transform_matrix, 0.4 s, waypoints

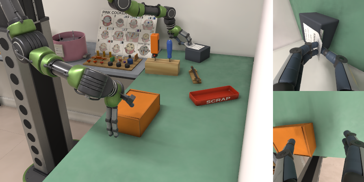R 585 -190 123, 5 25 -97, 8 -97 -24, 126, tips 0 -75 146, 12 74 147, -12 74 147. L 466 745 88, 76 16 -64, -65 14 -74, 0, tips 0 7 145, 12 -8 146, -12 -6 146. Base. Camera 1091 -875 696, -47 74 -48, 86 51 -5
right matrix: 0.996 0.078 0.054 0.585 0.062 -0.967 0.249 -0.190 0.072 -0.244 -0.967 0.123; gripper: 0.126; thumb: 0.000 -0.075 0.146; index: 0.012 0.074 0.147; middle: -0.012 0.074 0.147
left matrix: 0.028 -0.654 0.756 0.466 -0.978 0.139 0.157 0.745 -0.208 -0.743 -0.636 0.088; gripper: 0.000; thumb: 0.000 0.007 0.145; index: 0.012 -0.008 0.146; middle: -0.012 -0.006 0.146
base: 0.000 0.000 0.000

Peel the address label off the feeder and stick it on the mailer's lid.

right matrix: 0.995 0.078 0.055 0.585 0.062 -0.966 0.250 -0.191 0.072 -0.245 -0.967 0.123
left matrix: 0.028 -0.655 0.755 0.464 -0.978 0.139 0.157 0.745 -0.208 -0.742 -0.637 0.092; thumb: 0.000 -0.004 0.140; index: 0.012 0.002 0.142; middle: -0.012 0.003 0.143
